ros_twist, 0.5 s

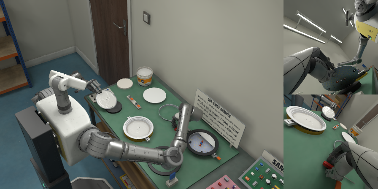R 685 -214 28, 0 0 -100, 1 100 0, 26, tips 15 29 134, 25 73 135, 7 70 135, -11 44 71. L 451 349 99, 18 -94 -29, -6 29 -96, 0, tips 17 -40 133, 25 -52 135, 7 -52 134, -11 -47 60. Base. Camera -292 -988 1402, 49 57 -66, 76 -65 0

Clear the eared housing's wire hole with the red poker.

right_twist: {linear: {x: 0.000, y: -0.001, z: 0.001}, angular: {x: 0.00, y: 0.00, z: 0.00}}
right_gripper: {position: 0.002}
right_thumb: {thumb_x: 0.003, thumb_y: 0.010, thumb_z: 0.002}
right_index: {index_x: 0.000, index_y: -0.014, index_z: 0.001}
right_middle: {middle_x: 0.000, middle_y: -0.015, middle_z: 0.000}
right_ring: {ring_x: 0.000, ring_y: -0.002, ring_z: 0.000}
left_twist: {linear: {x: 0.000, y: 0.000, z: 0.000}, angular: {x: 0.00, y: 0.00, z: 0.00}}
left_gripper: {position: 0.000}
left_thumb: {thumb_x: 0.000, thumb_y: 0.000, thumb_z: 0.000}
left_index: {index_x: 0.000, index_y: 0.000, index_z: 0.000}
left_middle: {middle_x: 0.000, middle_y: 0.000, middle_z: 0.000}
left_ring: {ring_x: 0.000, ring_y: 0.000, ring_z: 0.000}
cmd_vel: {linear: {x: 0.000, y: 0.000}, angular: {z: 0.000}}
